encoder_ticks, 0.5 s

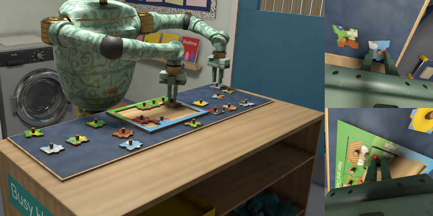R joints 96 -7 -98 79 -123 98 -67, 439 107 47, 0 0 -100, 83 55 0, 11. L joints 104 94 -105 110 -122 93 -102, 374 504 49, 0 0 -100, -100 1 0, 28. Torso joints 265. Base. Camera 1514 -1016 560, -67 66 -34, 70 72 3
3144,1971,934,2948,650,3167,1281,11,3226,3115,850,3294,656,3110,883,28,265,0,0,2048

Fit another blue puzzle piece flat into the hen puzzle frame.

3132,1971,927,2948,644,3156,1289,0,3205,3105,833,3284,666,3064,904,0,265,0,0,2048
